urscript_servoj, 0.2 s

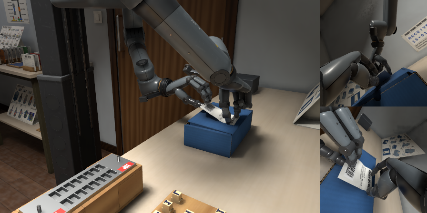R joints 59 52 -99 79 -67 10 131, 545 -100 88, 13 -4 -99, 48 87 3, 22, tips 17 21 124, 26 74 125, 6 44 75, -13 40 67. L joints -4 13 -61 94 78 49 -72, 450 -71 114, 82 -20 -53, -52 12 -85, 7, tips 17 -33 123, 25 -58 124, 6 -56 124, -13 -52 120. Torso joints 819. Base. Camera 577 -831 376, -32 88 -34, 94 33 -1
servoj([1.0372, 0.9129, -1.7211, 1.3779, -1.1666, 0.1793, 2.2868]) # right
rq_move(197) # right
set_thumb([0.017, 0.021, 0.124]) # right
set_index([0.026, 0.074, 0.125]) # right
set_middle([0.006, 0.044, 0.075]) # right
set_ring([-0.013, 0.040, 0.067]) # right
servoj([-0.0633, 0.2327, -1.0592, 1.6331, 1.3626, 0.8477, -1.2574]) # left
rq_move(235) # left
set_thumb([0.017, -0.033, 0.123]) # left
set_index([0.025, -0.058, 0.124]) # left
set_middle([0.006, -0.056, 0.124]) # left
set_ring([-0.013, -0.052, 0.120]) # left
set_torso([0.819])
set_base([0.000, 0.000, 0.0000])

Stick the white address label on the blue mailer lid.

servoj([1.0048, 0.9071, -1.6980, 1.3654, -1.1585, 0.1799, 2.2518]) # right
rq_move(191) # right
set_thumb([0.018, 0.020, 0.124]) # right
set_index([0.026, 0.076, 0.125]) # right
servoj([-0.1195, 0.2747, -1.0807, 1.7020, 1.3398, 0.8609, -1.2685]) # left
rq_move(184) # left
set_thumb([0.017, -0.021, 0.123]) # left
set_index([0.025, -0.065, 0.124]) # left
set_middle([0.006, -0.066, 0.124]) # left
set_ring([-0.014, -0.064, 0.121]) # left
set_base([0.000, 0.000, 0.0001])
